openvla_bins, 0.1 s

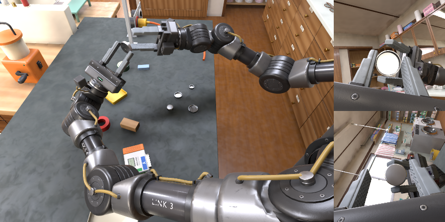R -95 -218 659, -96 10 -27, -22 35 91, 62. L -130 -181 643, 59 -79 -17, 79 61 -5, 39. Camera 616, -3 -64 -77

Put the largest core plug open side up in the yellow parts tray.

134 121 133 128 128 128 143 124 131 132 116 123 128 1
